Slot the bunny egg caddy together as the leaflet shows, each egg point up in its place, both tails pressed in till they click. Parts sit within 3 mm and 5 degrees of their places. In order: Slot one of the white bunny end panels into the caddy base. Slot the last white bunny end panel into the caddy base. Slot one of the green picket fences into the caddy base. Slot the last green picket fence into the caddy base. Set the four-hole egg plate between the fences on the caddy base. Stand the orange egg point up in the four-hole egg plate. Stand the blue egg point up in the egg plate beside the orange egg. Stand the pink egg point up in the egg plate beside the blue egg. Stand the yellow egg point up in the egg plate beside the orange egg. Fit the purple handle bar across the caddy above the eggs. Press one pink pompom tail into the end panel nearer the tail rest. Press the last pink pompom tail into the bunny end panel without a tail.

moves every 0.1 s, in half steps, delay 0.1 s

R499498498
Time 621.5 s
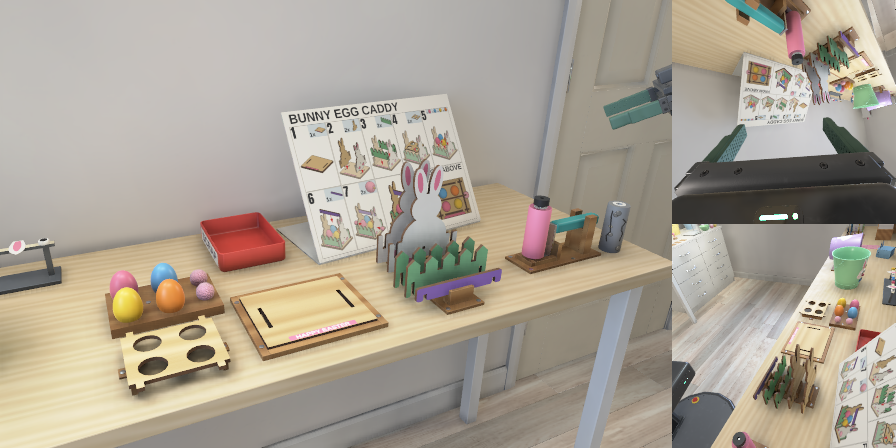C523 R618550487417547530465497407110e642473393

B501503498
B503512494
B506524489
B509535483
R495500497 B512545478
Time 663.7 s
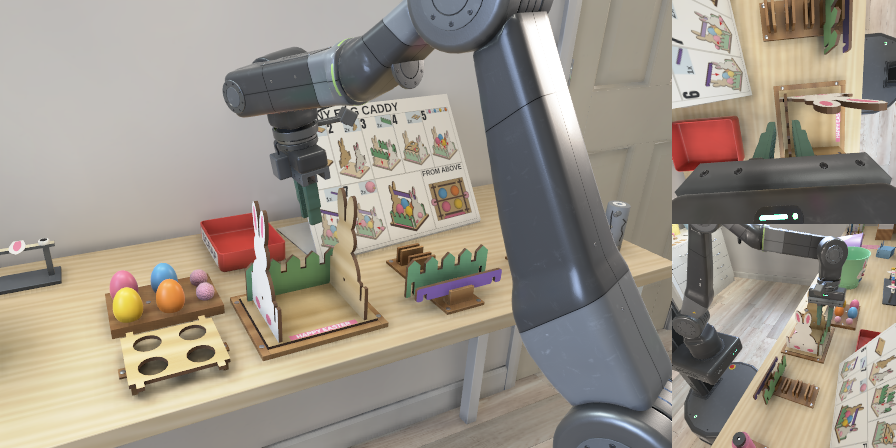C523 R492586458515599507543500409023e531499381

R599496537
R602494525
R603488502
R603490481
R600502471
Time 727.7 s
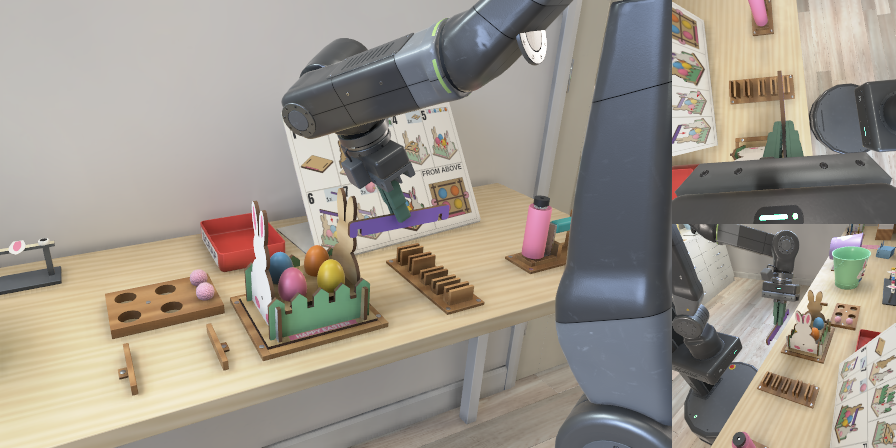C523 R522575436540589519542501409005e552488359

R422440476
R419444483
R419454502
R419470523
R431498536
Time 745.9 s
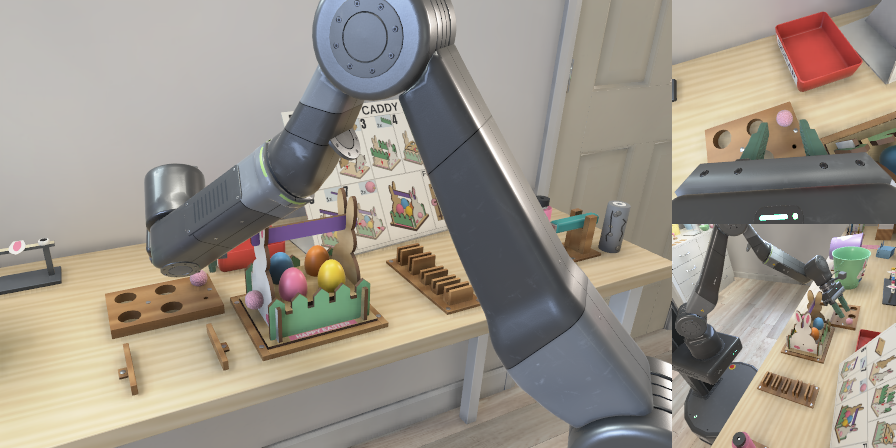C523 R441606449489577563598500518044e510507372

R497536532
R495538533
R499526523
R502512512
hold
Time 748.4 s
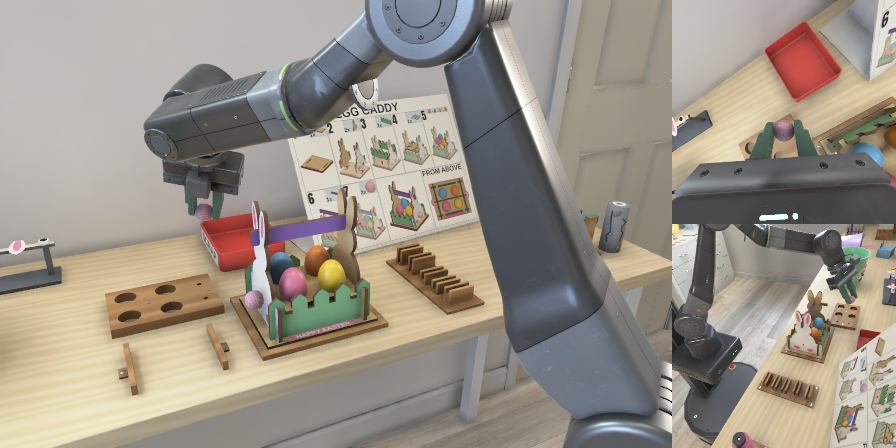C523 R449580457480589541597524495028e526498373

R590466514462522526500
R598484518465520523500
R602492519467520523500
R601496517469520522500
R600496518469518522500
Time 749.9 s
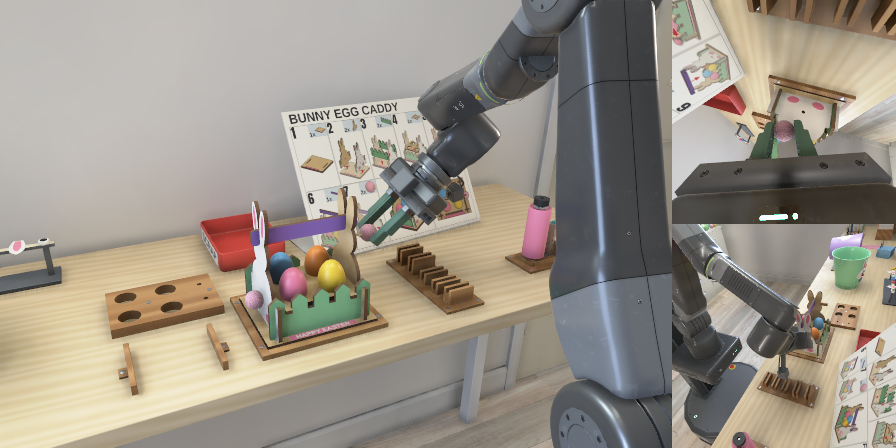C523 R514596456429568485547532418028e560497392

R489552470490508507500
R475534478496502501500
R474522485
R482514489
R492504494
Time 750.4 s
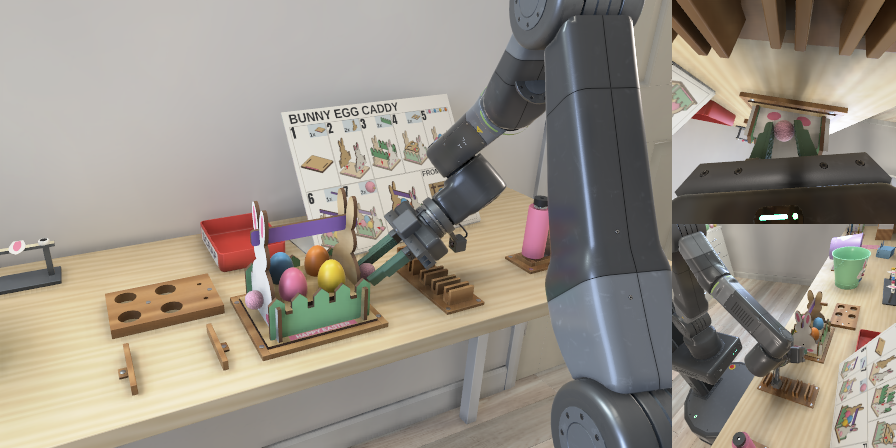C523 R511610450423562483541526412028e559501399

hold
hold
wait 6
R499498496
hold
hold
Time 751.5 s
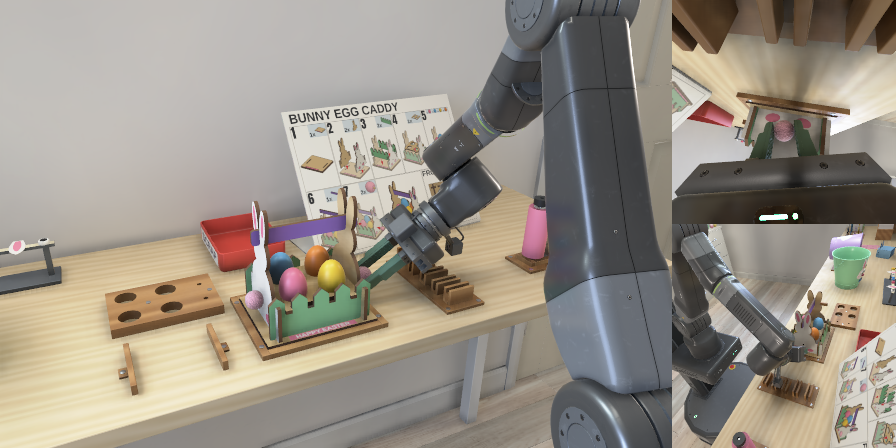C523 R510610449423562483541526412028e558501399

R499500498
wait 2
R493498496499500502500
R487498491
R487498491499498502500
R488498493
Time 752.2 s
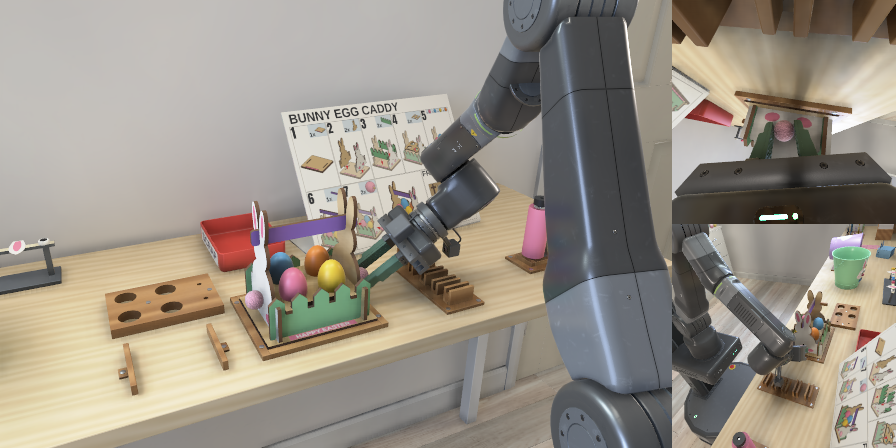C523 R508610448423561482540526412028e557501399

R490498495
R491498492
R492500494
R493500496
R494502495
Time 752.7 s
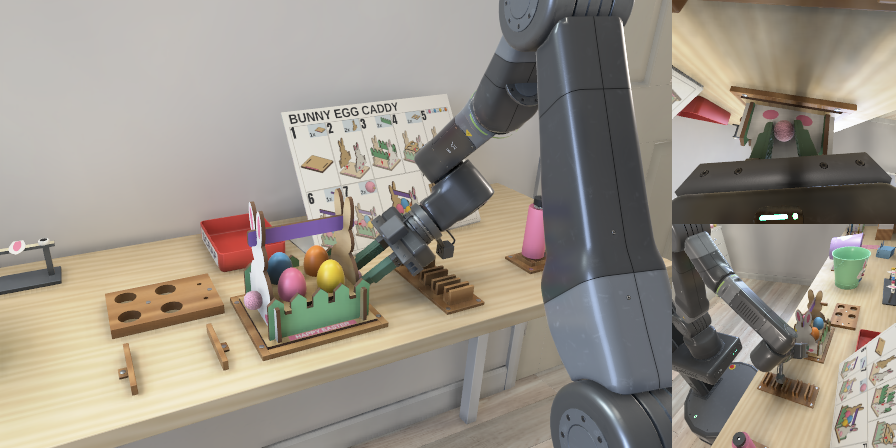C523 R506610447423561482541526413028e556501399

hold
hold
R499500498
R504500501
R507500502
R509498501
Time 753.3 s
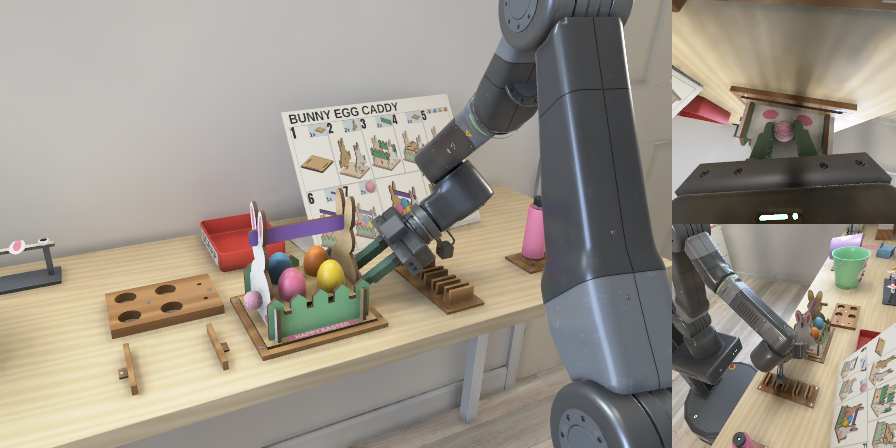C523 R506610447422560481541526413028e556501399

hold
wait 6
R501498498
R499498498502500499516
hold
R499498498500500500500
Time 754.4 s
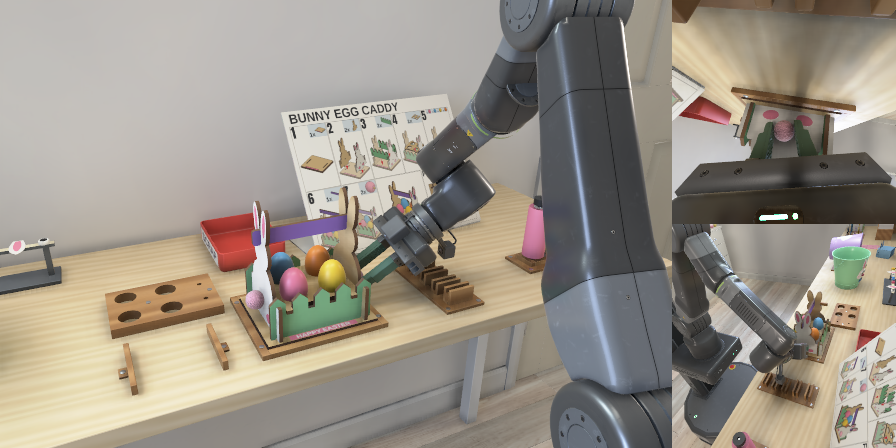C523 R507610447422560482541526413028e557501399

hold
hold
hold
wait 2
R520484502
R539468505
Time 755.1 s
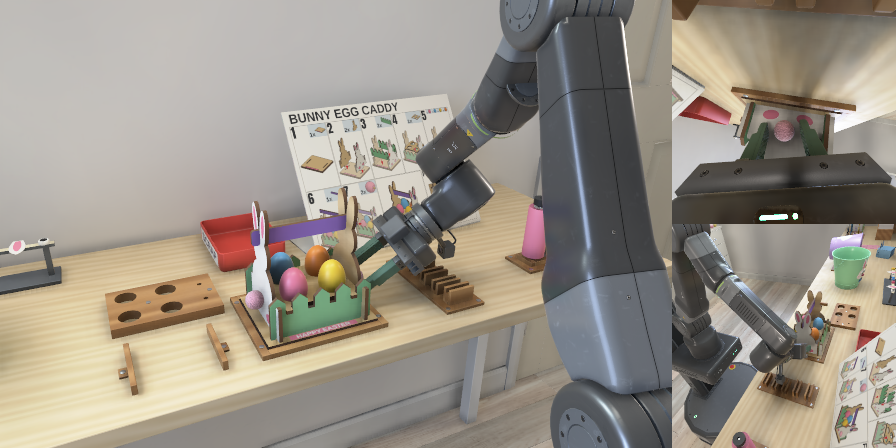C523 R507610447422560482541526413044e557501399

R557452501
R565444495
R569438485
R566438478
R560444477
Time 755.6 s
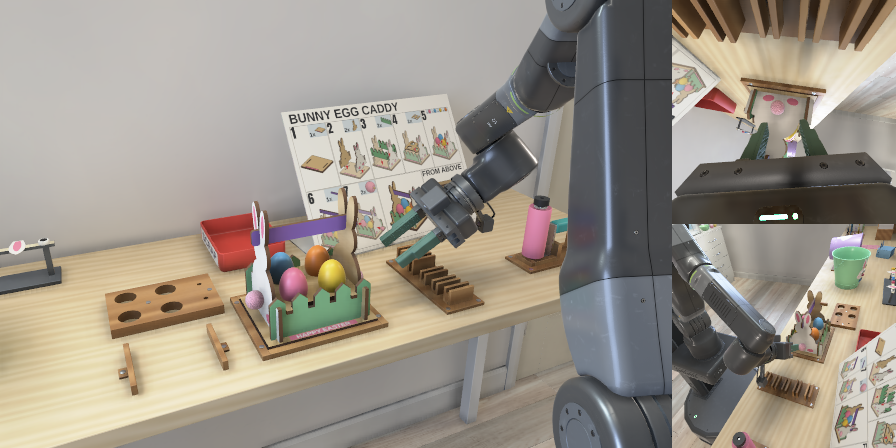C523 R523596446422560482541526412044e564496390

R552452480
R537464484
R524476489
R511488495
hold
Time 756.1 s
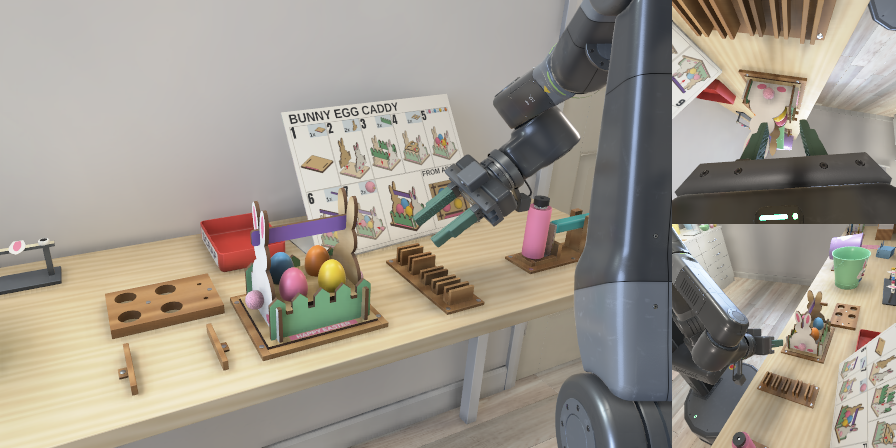C523 R534586442422560482541526412044e569491380

hold
R499500498
hold
hold
hold
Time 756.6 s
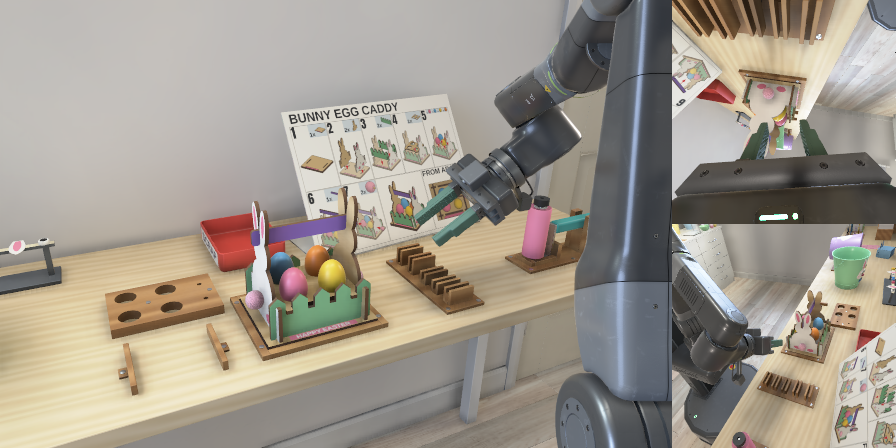C523 R534586443422560482541526413044e569491380

hold
hold
hold
hold
hold
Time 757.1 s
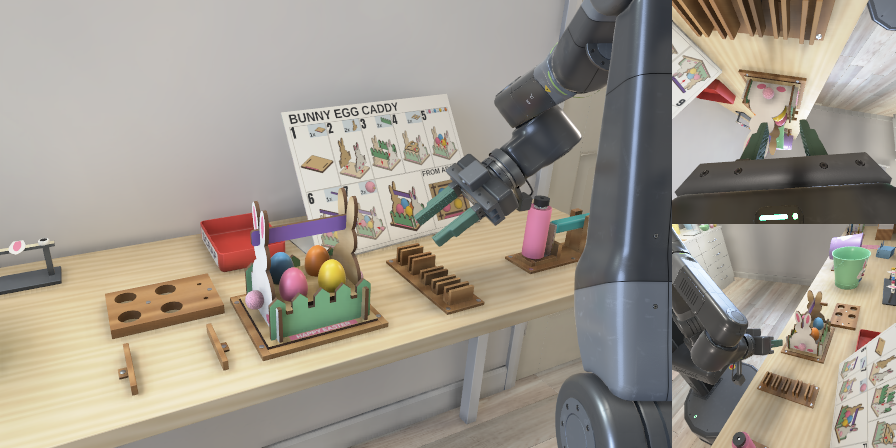C523 R534586443422560482541526413044e569491380

done
